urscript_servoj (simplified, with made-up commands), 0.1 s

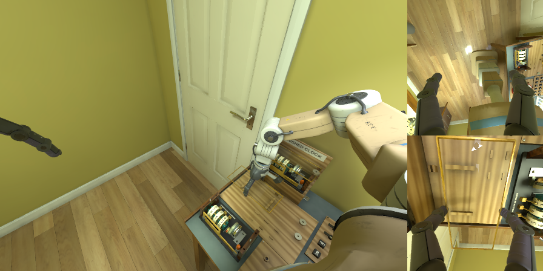R joints 79 58 -118 90 -53 -6 20, 334 -440 99, 0 0 -100, -20 98 0, 99, tips 0 -60 147, 0 55 147. L joints 148 3 -132 80 -68 62 -113, 400 160 530, 0 0 -100, 0 -100 0, 126, tips 0 75 146, 0 -74 147. Torso joints 668. Base. Head -30 40. Camera 89 -45 739, 66 -38 -65, -50 -87 0
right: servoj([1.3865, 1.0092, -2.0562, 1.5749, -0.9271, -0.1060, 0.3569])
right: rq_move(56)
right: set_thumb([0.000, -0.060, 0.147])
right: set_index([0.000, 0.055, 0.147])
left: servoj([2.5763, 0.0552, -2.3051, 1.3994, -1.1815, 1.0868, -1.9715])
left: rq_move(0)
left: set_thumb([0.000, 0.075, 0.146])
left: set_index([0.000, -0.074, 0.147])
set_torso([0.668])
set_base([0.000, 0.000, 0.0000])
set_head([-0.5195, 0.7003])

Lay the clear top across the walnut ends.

right: servoj([1.4100, 1.0035, -2.0282, 1.7061, -0.9898, -0.1663, 0.4681])
right: rq_move(86)
right: set_thumb([0.000, -0.048, 0.148])
right: set_index([0.000, 0.036, 0.147])
set_base([0.000, 0.000, 0.0001])
set_head([-0.5176, 0.6998])
